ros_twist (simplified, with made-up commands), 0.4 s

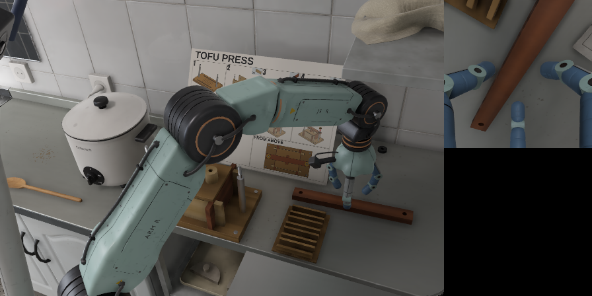R 531 -202 44, 3 0 -100, 95 30 3, 57, tips 0 -37 147, 32 18 146, -32 18 146. Base. Camera -167 -479 774, 56 54 -63, 64 -76 -9

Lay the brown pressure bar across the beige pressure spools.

twist: {linear: {x: 0.005, y: -0.007, z: -0.005}, angular: {x: 0.02, y: 0.06, z: 0.03}}
gripper: {position: 0.057}
thumb: {thumb_x: 0.000, thumb_y: 0.000, thumb_z: 0.000}
index: {index_x: 0.000, index_y: 0.000, index_z: 0.000}
middle: {middle_x: 0.000, middle_y: 0.000, middle_z: 0.000}
cmd_vel: {linear: {x: 0.000, y: 0.000}, angular: {z: 0.000}}
